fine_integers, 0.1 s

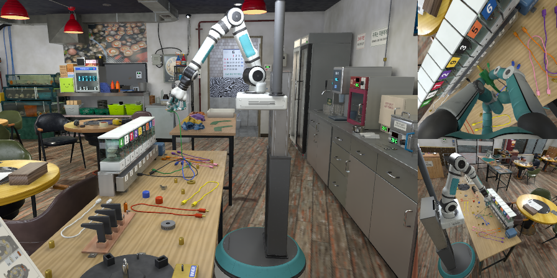R 559 109 1188, 50 -7 -86, -83 23 -51, 39, tips 0 28 100, 14 -1 144, 16 22 108, -16 22 108, -13 -2 143. Base. Camera 138 2019 1418, 10 -97 -21, -100 -10 -1
55940,10882,118761,-16674,21507,-5346,3896,0,2780,9986,1432,-90,14437,1574,2219,10794,-1606,2225,10827,-1250,-203,14341,0,0,0

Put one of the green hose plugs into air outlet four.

55256,12060,124065,-16636,21427,-5342,3895,0,2766,9936,-32,-38,13700,1580,2219,10803,-1606,2232,10827,251,-7,13403,-1,2,-1
